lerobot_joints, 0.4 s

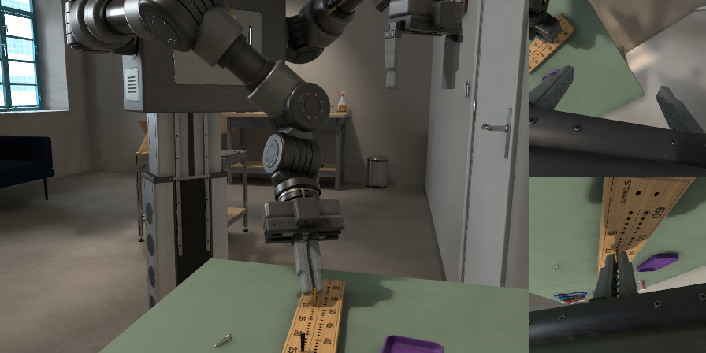R joints 91 -6 -134 78 -60 -29 -159, 646 -94 41, 61 -22 -76, 35 94 1, 4. L joints 117 8 -112 69 -84 31 147, 606 136 318, 0 0 -100, 0 100 0, 110. Torso joints 775. Camera 1161 -455 296, -86 48 -17, 49 87 0
{"right_j1.pos": 91.1, "right_j2.pos": -6.2, "right_j3.pos": -133.9, "right_j4.pos": 78.2, "right_j5.pos": -59.7, "right_j6.pos": -29.4, "right_j7.pos": -159.3, "right_grip.pos": 4, "left_j1.pos": 116.5, "left_j2.pos": 8.3, "left_j3.pos": -111.8, "left_j4.pos": 68.6, "left_j5.pos": -83.8, "left_j6.pos": 30.7, "left_j7.pos": 146.9, "left_grip.pos": 100, "t1.pos": 774.7}

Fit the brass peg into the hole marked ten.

{"right_j1.pos": 90.3, "right_j2.pos": -6.4, "right_j3.pos": -134.3, "right_j4.pos": 77.1, "right_j5.pos": -59.1, "right_j6.pos": -29.3, "right_j7.pos": -159.9, "right_grip.pos": 0, "left_j1.pos": 116.5, "left_j2.pos": 8.2, "left_j3.pos": -111.9, "left_j4.pos": 68.4, "left_j5.pos": -83.8, "left_j6.pos": 30.8, "left_j7.pos": 146.8, "left_grip.pos": 100, "t1.pos": 774.6}
